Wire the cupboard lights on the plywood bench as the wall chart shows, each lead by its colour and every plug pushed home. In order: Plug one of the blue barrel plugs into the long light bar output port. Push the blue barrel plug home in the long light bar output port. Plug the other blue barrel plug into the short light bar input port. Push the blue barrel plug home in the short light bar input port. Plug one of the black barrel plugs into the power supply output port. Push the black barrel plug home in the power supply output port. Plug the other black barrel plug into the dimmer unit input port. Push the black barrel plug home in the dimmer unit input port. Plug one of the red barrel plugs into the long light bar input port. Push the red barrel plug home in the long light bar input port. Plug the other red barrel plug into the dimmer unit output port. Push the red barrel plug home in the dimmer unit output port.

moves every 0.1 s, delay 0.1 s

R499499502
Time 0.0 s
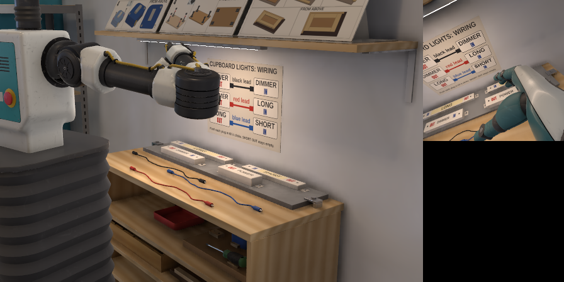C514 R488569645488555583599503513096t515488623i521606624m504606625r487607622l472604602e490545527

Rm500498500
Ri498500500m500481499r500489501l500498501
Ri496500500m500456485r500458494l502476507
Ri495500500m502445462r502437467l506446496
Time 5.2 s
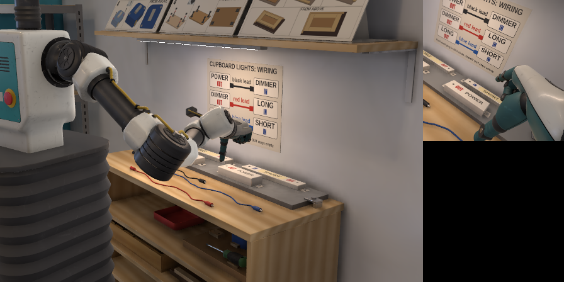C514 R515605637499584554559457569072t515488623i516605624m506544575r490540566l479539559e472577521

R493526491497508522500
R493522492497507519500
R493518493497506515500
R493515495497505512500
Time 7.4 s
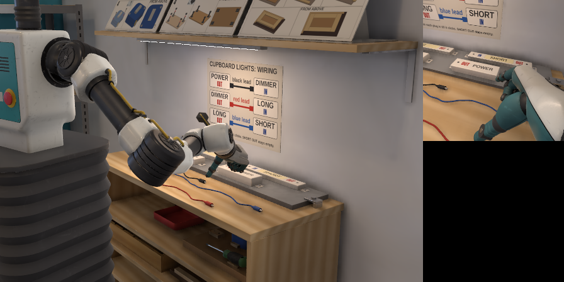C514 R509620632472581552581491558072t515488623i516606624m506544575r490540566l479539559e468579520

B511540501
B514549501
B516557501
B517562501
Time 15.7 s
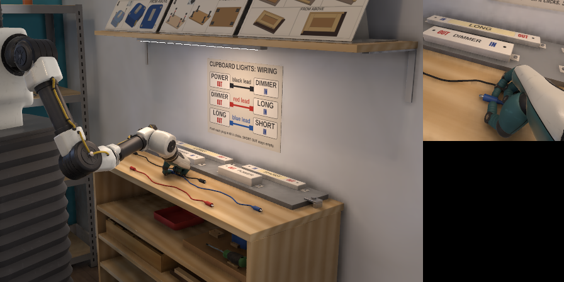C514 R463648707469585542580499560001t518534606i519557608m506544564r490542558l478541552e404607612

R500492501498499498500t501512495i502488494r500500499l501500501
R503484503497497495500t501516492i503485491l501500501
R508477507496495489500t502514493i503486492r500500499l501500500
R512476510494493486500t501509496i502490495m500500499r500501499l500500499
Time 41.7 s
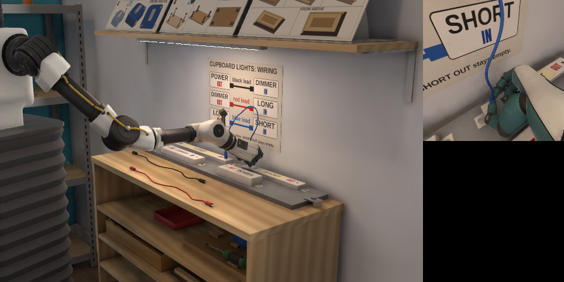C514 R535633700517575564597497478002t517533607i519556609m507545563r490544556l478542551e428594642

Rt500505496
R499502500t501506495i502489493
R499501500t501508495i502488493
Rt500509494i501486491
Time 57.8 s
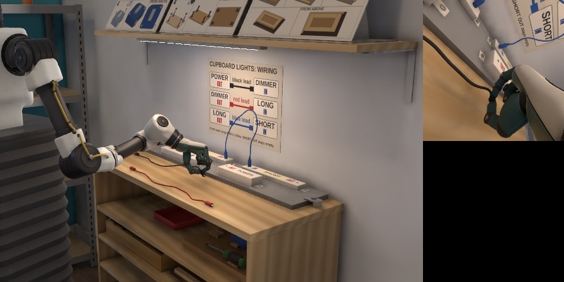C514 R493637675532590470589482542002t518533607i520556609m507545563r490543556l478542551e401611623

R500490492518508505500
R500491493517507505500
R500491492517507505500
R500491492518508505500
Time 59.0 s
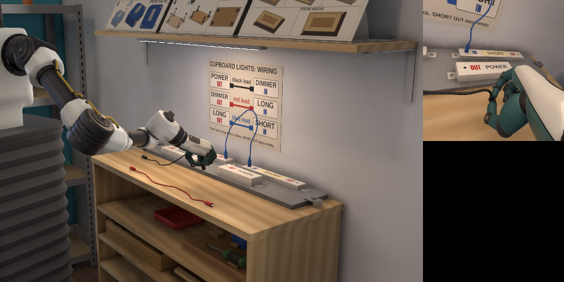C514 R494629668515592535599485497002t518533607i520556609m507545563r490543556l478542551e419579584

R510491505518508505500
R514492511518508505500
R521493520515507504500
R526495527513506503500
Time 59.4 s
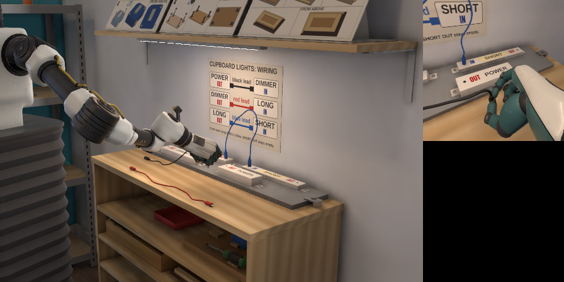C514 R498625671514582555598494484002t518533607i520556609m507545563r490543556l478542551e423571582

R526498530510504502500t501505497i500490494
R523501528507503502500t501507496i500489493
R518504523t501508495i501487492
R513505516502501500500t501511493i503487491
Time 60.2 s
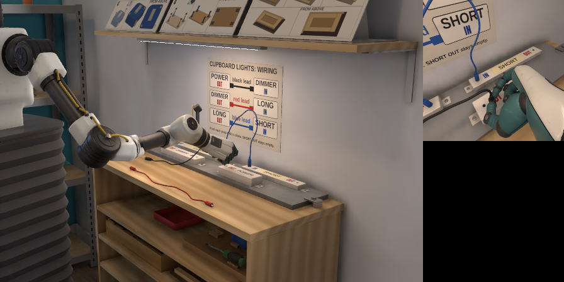C514 R512627685515574565598500478002t519533607i520556609m507545562r490543556l478542551e419595605

hold
hold
hold
hold
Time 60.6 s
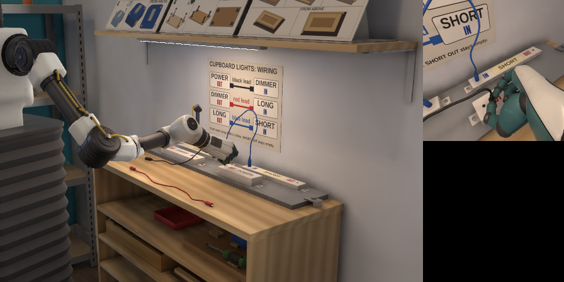C514 R512627685515574565597500478003t519533607i518556609m507545562r490543556l478542551e419595606

R501500508501500499500
R504501516502500498500
R505502518502500497500
R503502513
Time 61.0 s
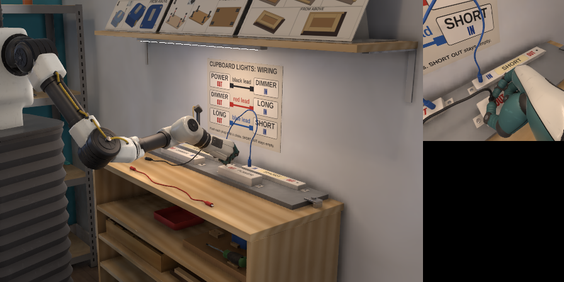C514 R513628689516573567597499478003t519533607i518556609m507545562r490543556l478542551e419597610

R501501506
hold
hold
hold
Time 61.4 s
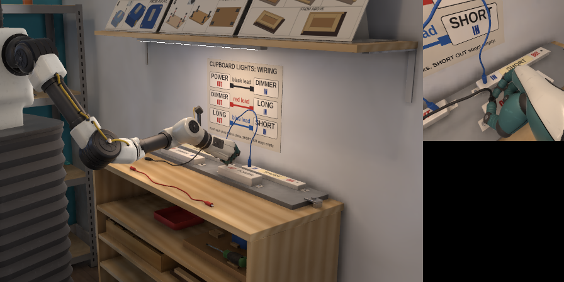C514 R514628692517572567597498478003t519533607i518556609m507545562r490543556l478542551e418599614

hold
R498500501t499505496i502491495
R498501501
R499503500
R499503500
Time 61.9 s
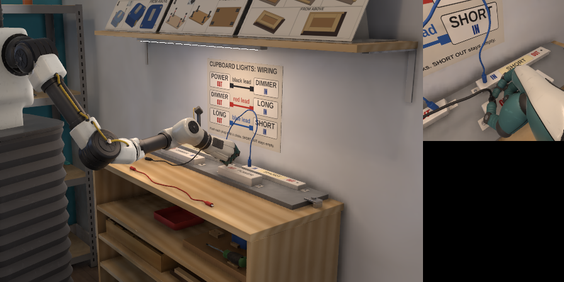C514 R514629692517572567597498478002t519533607i519556609m507545562r490543556l478542551e418600615

R499504500
R499504500
hold
Rt499506496i501490494
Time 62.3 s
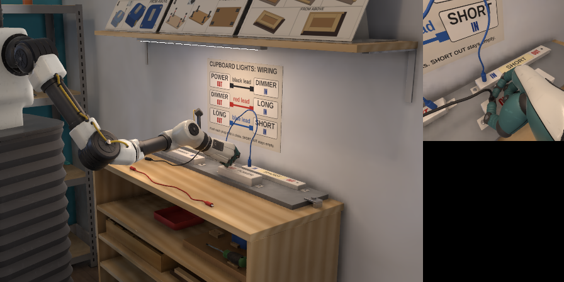C514 R514631691517572567597497478002t519533607i519556609m507545562r490543556l478542551e417600615

Rt499508495i502488493
Rt499509494i502487492
Rt499511493i503485490
R498503500t500513492i504483489
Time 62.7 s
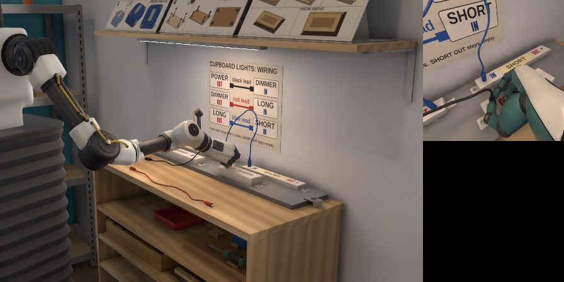C514 R514631691517572567597497478002t519533607i518556609m507545562r490543556l478542551e417600615

R498505501
R499507501
R499509500
R498508500
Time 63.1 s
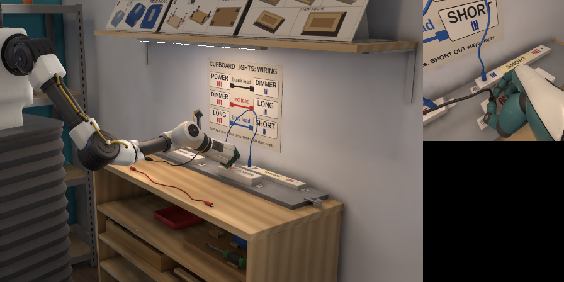C514 R514631692518572567597497478002t519533607i518556609m507545562r490543556l478542551e417600616

hold
hold
hold
hold
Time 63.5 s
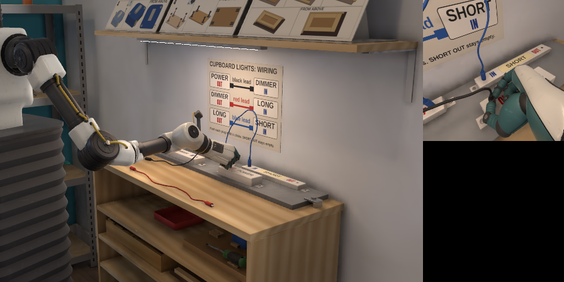C514 R514632691518572567597497478002t520533607i519556608m507545562r490543556l478542551e417601616

Rt497513492i503484490
Rt498512494i503486491
R498503500t499506497i501493497
R499500500t500499500i499500500
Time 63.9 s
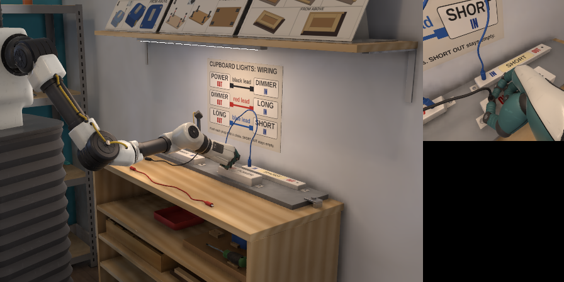C514 R514632691518572567597497478002t520533607i519556608m507545562r490543556l478542551e417601616

R499499500t500497501i499502500
R499498500t500495501i499505500
R498495500499500501500t499493500i499510499m500499504r500499502l500499501
R498490499499500501500t498496499i499508499m500499506r500498506l501498505
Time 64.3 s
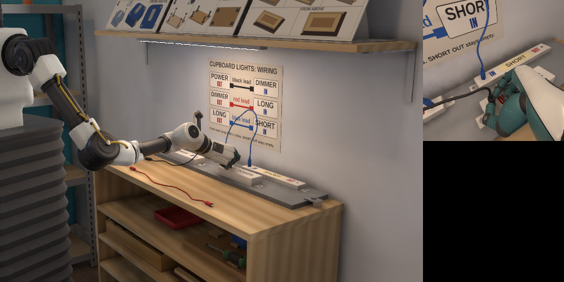C514 R514632691517572567597498478006t520530608i518558609m507545562r490543556l478542551e417601615

R498488498498500502500t498501499i499504499r500499504l501499504
R499488497m500500506r500498506l501498504
R499490498499500501500i500499500m500500505r500499505l501499504
Rm500499505r500498503l501499504
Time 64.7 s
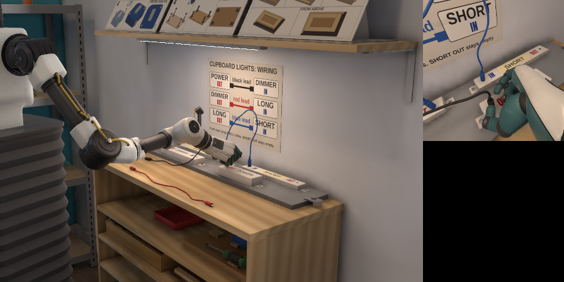C514 R514629690516574565597499478012t518528607i517566608m507544569r490542561l478540555e418599614

Rr500500502
Rr500500501
hold
R499498502t500505500i501495500r500500501l500500501
R499499506
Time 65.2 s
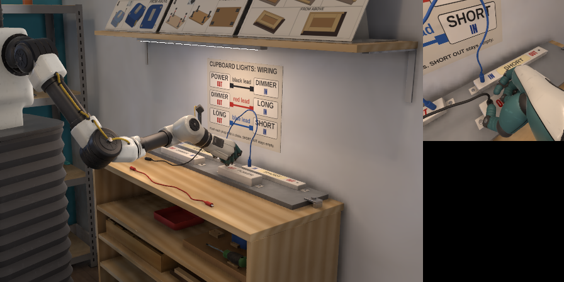C514 R514628690515574565597500478010t518529607i518565608m507543574r490540565l479539559e419598613

R499499508i501495500
R499499506i500495500
R500498503t500501500i500495500
Rt500502500i500495500
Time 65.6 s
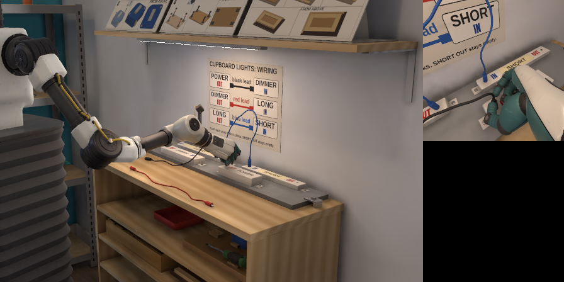C514 R514628692515574565597500478002t518534607i518559608m507543574r490540566l479539560e419599616

Rt500503500i501495500
R499499500t500503500i501495500
R499500500t500499499i501495499
R499503500t500501498i500498498
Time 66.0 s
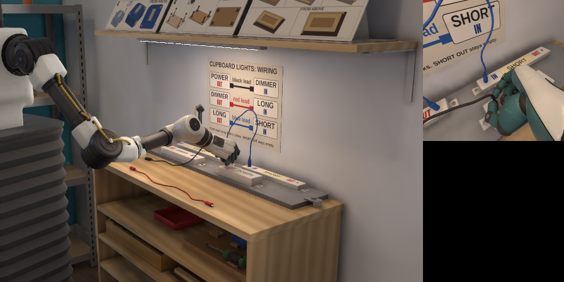C514 R514628692515574565597500478000t518536607i519554608m507543574r490540566l479539560e419599616

R499506500t500505497i500496497m500500498r500500498l500501498
R499509500t501508497i501494497m500500497r500500497l501500497
R499513499i501494497m500500497l501500497
R499517499t500507498m500500497r500500497l501501497
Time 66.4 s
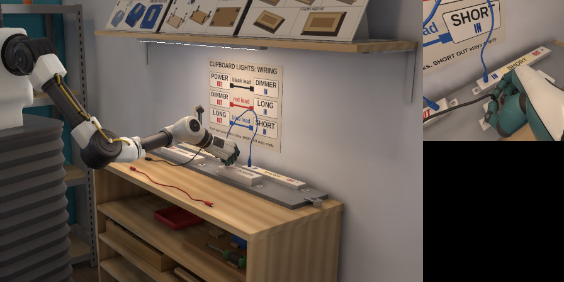C514 R514629693516574565598499478000t518535605i519553607m507543572r490540564l479539558e418600617

R499520498m500500497r500500497l501500497
R499518498m500500497l500500498
R498517498m500500497r500500497l500500498
R498511498
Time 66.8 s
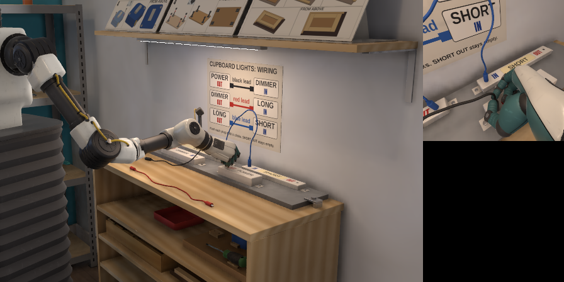C514 R514630693516573566598498478000t519536604i519553606m507543569r490540561l479539555e418600618

R498504499m500500497r500501497l500501498
R498498499
R498495499
R498495500m500501498r499501498l500501499
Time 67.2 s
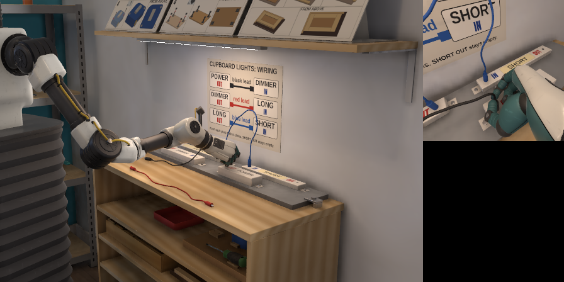C514 R514630693516574565597499478000t519536605i519553607m507543565r490541558l479540553e418600617

hold
Rl500501499
Rt500504499i501496498m500501499r500502499
R499496500t500503499m500500501r500501501
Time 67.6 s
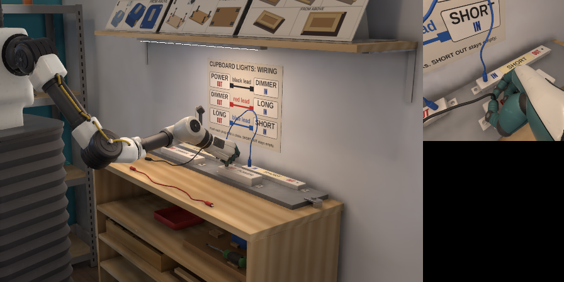C514 R514629692515574565597500477000t518536606i519553608m507544563r490542556l478541551e418600617

Rm500500502r500500502l501500501
Ri500497498
Rt500500499i500501498m499499504r500500502l501499503
R499497499t500495500i499508499r500497504l500499503
Rt500493501i499511499m500499508r500498506l501498506
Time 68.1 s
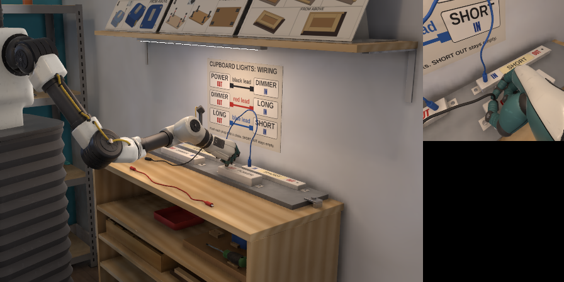C514 R514629692515574565597500477000t517536607i519554609m507544566r490542558l479541553e418600617

Rt500493502i499510500m500500506r500499503l500499505
Rt500496500m500500505r500500502l500499504
Rt500499499r500500502
hold
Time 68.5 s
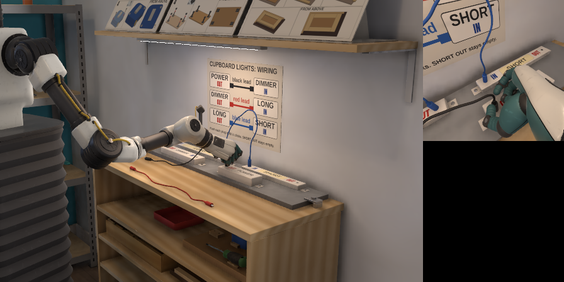C514 R514629692515574565597500478010t517529608i518565608m506543573r490540563l479539559e419600616

Rr500500502
R498498499
R498498498
R497498495
R497498492
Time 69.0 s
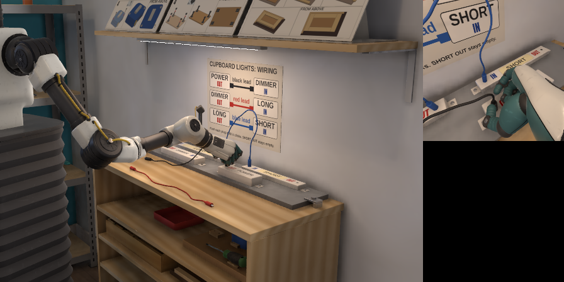C514 R514629692515574565597500478010t517529606i518565608m506543574r490540566l478539559e419599616

R497498489
R497499489
R497498491
R497499494
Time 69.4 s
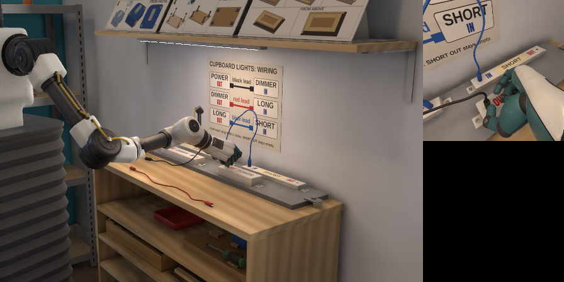C514 R513629688515574565597499477010t517529606i518565608m506543574r490540566l478539559e419598611

hold
hold
hold
hold
R496497489t500498500i500501500
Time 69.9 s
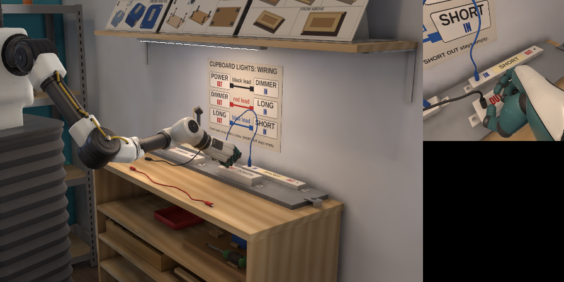C514 R513629686515574565597500478010t517529606i518565608m506543574r490540566l478539559e419597608

R493493479
R488481474
R484469477500499500500
R479461494499496500500
